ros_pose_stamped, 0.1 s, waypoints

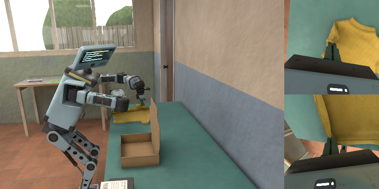R 324 79 40, -4 42 -91, 9 -90 -42, 2. L 570 97 78, 10 31 -94, 20 -94 -29, 3. Base. Camera 400 -1762 693, 9 96 -27, 99 -10 -3
right_pose: {position: {x: 0.3244, y: 0.0795, z: 0.0396}, orientation: {x: -0.975, y: -0.046, z: 0.009, w: 0.217}}
right_gripper: {position: 0.0024}
left_pose: {position: {x: 0.5702, y: 0.0971, z: 0.0779}, orientation: {x: -0.982, y: -0.092, z: -0.067, w: 0.153}}
left_gripper: {position: 0.0032}
base: {forward: 0.0000, left: 0.0000, turn_left: 0.000}

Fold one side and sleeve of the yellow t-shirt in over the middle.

right_pose: {position: {x: 0.3254, y: 0.0688, z: 0.0385}, orientation: {x: -0.961, y: -0.046, z: 0.011, w: 0.274}}
right_gripper: {position: 0.0018}
left_pose: {position: {x: 0.5743, y: 0.0683, z: 0.0731}, orientation: {x: -0.975, y: -0.089, z: -0.067, w: 0.192}}
left_gripper: {position: 0.0026}
base: {forward: -0.0005, left: -0.0001, turn_left: 0.001}
